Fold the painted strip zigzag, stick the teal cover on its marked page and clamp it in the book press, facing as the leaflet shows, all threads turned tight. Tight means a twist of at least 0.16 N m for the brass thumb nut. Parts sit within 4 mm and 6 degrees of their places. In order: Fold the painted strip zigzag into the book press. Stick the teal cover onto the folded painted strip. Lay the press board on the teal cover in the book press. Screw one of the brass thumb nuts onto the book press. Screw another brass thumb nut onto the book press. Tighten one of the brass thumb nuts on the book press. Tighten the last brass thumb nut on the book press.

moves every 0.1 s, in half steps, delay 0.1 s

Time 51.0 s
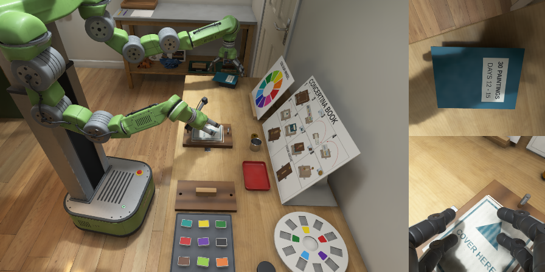C543 R506669457549571551571500430050t518467647i518533646m482533647r482467647e403651430 L531667564500600500595500468126t518589637i518410636m482411637r482590637e457617546

L497530498t500497503i500505504m500506504r500495504
L497518498t500497502i500504503m500504503r500495503
Li500504503
Lt500497501i500506503m500506503r500493503
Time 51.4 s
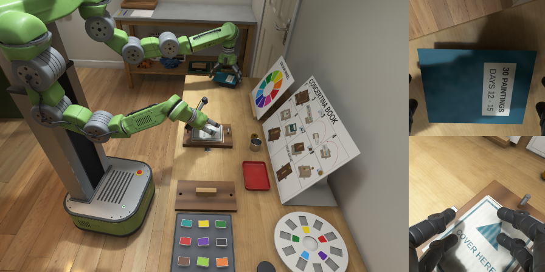C543 R506669457549571551571500430050t518467647i518533646m482533647r482467647e403651430 L531673564500600500595500468126t518583642i518416641m482418642r482583641e456620546

Lt500501500i500501501m500501501r500501500
Lt500499500i500503502m500503502r500499501
Lt500500501i500499500m500498499r500502500
Lm500499499r500499500
L497496498i500499499
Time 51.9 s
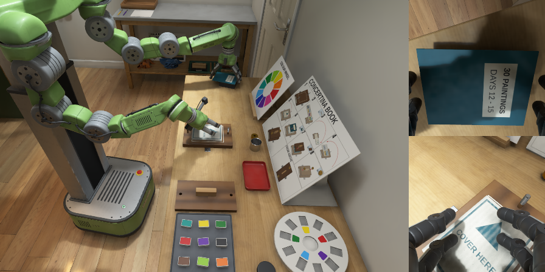C543 R506669457549571551571500430050t518467647i518533646m482533647r482467647e403651430 L531673564500600500595500468126t518581643i518419643m482420643r482581643e456620546

hold
Lr500501500
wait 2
Lt500494503i500504502m500504502r500496502
Lt500488504i500509504m500509504r500491504
Lt500487503i500511504m500512504r500487504
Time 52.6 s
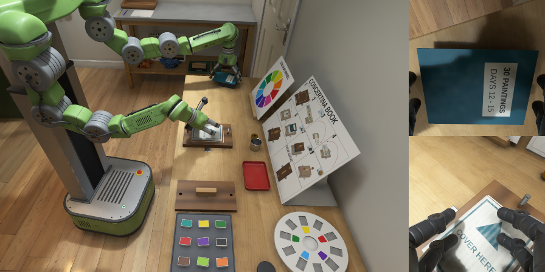C543 R506669457549571551571500430050t518467647i518533646m482533647r482467647e403651430 L531672564500600500595500468126t518576646i518422644m482422644r482578644e456620546

Li500510502m500510502r500489502
Lt500504499i500507501m500507501
Lt500503500i500508503m500508503r500493503
Lt500495502i500518505m500518505r500482505
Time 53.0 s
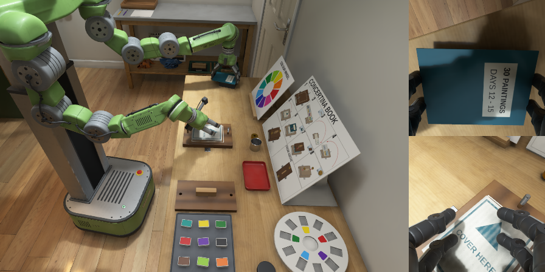C543 R506669457549571551571500430050t518467647i518533646m482533647r482467647e403651430 L531673564500600500595500468126t518574646i518429646m482429646r482572645e456620546

Lt500487504i500529506m500529506r500470507
hold
L498498499502500501500r500469506
Li500525505m500525505r500469506
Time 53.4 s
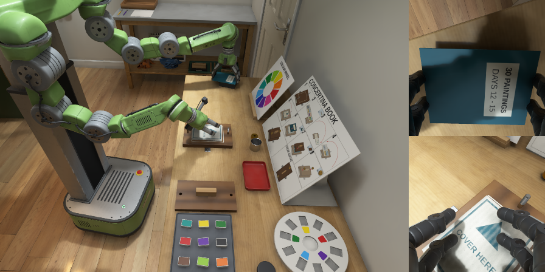C543 R506669457549571551571500430050t518467647i518533646m482533647r482467647e403651430 L531672564500600500595500468125t518573646i518432647m482432647r482572646e457620546

Lt500487503m500525504
hold
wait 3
R497498493505488496500 L497480498
R496498488510478492500 L496462492498498499500
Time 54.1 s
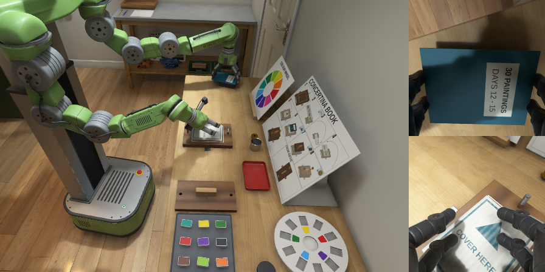C543 R506669457549570551572500431050t518467647i518533646m482533647r482467647e403651429 L531672564500600500595500468125t518573646i518432648m482432648r482573646e457619546

R496498481514472490500 L487456462496496499500
R494500479514470490500 L474466427494494501500
R496500478515468488500 L466478400492492502500
R497500479516468491500 L463488386489490502500
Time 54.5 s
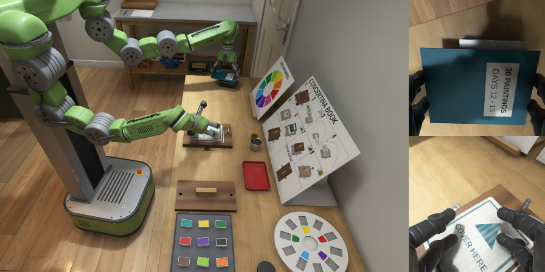C543 R506668454542562567585500447050t518467647i518533646m482533647r482467647e407651425 L528665554500600498596499472125t518573646i518432648m482432648r482573646e452617541

R497500479516470494500 L461494382488488504500
R498498482516470494500 L462494381487488506500t500486504i500524504m500524504
R497500483516470494500 L461494382487488506500
R498500482516472494500 L461494382488488504500
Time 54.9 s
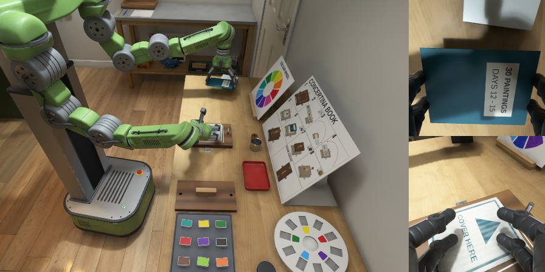C543 R505668450528551581594500467050t518467647i518533646m482533647r482467647e415647419 L521663530499599489598498480125t518573646i518432648m482432648r482572646e444617531

R498500482515472496500 L461494382486490503500
R498500482515472496500 L460494380486490503500
R498500484514476497500 L462494381488488504500
R498502489510482499500 L461496382488488504500
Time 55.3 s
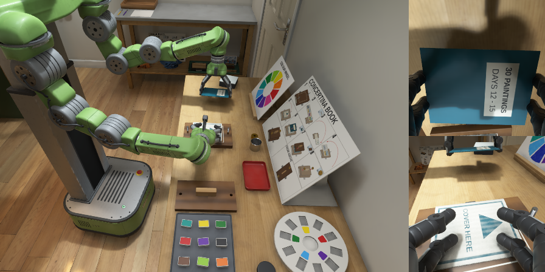C543 R505668447512540591599500487050t518467647i518533646m482533647r482467647e425641414 L513662505500598481599498488125t518573646i518432648m482432647r482572646e437618523

R499502494 L463498386488490504500
L466502393488492504500
R497502501 L476512407492494502500
L486522423494496501500
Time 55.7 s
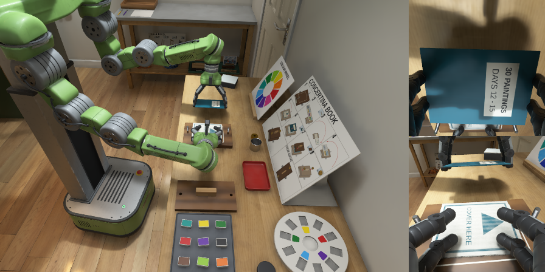C543 R505669446507537593600500493050t518467647i518533646m482533647r482467647e427639412 L506663482499597474600500495125t518573646i518432648m482432647r482572646e433619516

R497504501500500500500 L493532435
R499504502 L495530446
L496518466
Rr500500499 Li500523504r500468506
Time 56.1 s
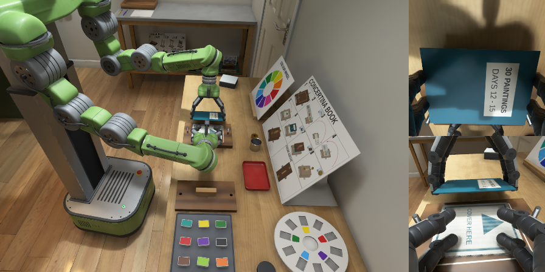C543 R505669445507537593600500493050t518467647i518533646m482533647r482466647e427639412 L505669469499596473600500496125t518573646i518432648m482432647r482572646e434621512

Rr500501499
hold
hold
Rr500501500
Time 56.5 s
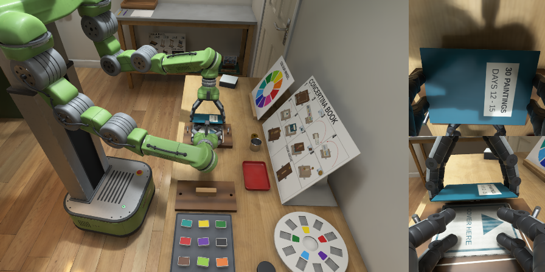C543 R505669446507537593600500493050t518467647i518533646m482533647r482466646e427639412 L505669469499596473600500496125t518573646i518432648m482432647r482572646e434622512

L499500502
L501500503
hold
Rm500499500
hold
